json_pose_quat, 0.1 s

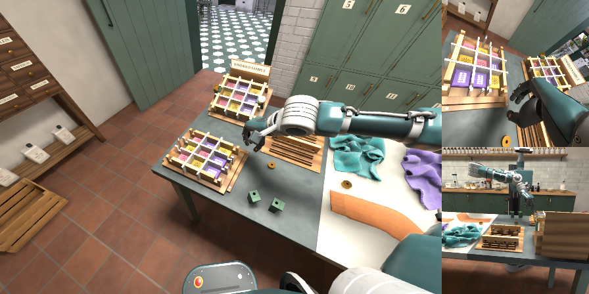R 472 -157 122, 0 -3 -100, 91 42 -1, 21, tips 16 29 125, 24 65 125, 6 65 125, -10 40 66, -21 39 59. Base. Camera 128 -12 554, 63 -6 -78, -10 -99 0
{"arm": {"position": [0.472, -0.157, 0.122], "rotation": [0.006, 0.537, 0.843, -0.011], "gripper": 0.021, "thumb": [0.016, 0.029, 0.125], "index": [0.024, 0.065, 0.125], "middle": [0.006, 0.065, 0.125], "ring": [-0.010, 0.040, 0.066], "little": [-0.021, 0.039, 0.059]}, "base": [0.000, 0.000, 0.000]}

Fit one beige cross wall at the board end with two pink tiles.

{"arm": {"position": [0.473, -0.199, 0.120], "rotation": [0.001, 0.605, 0.796, -0.013], "index": [0.024, 0.064, 0.125], "middle": [0.006, 0.066, 0.125]}}
